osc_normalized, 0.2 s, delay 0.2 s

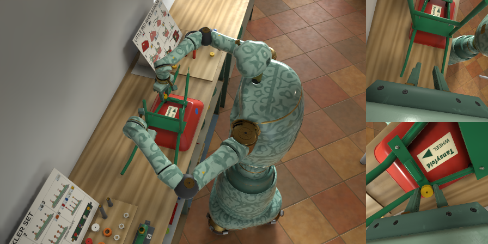R 523 -54 956, 0 0 -100, 32 95 0, 33. L 474 296 1086, 0 -42 -91, -100 0 0, 30. Base. Camera 63 1087 2391, 18 -57 -80, -95 -30 0

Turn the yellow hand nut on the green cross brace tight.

[-0.002, -0.001, 0.000, 0.002, -0.001, 0.027, 1.00, 0.000, 0.000, 0.000, 0.000, 0.000, 0.000, 0.45, 0.000, 0.000, 0.000]
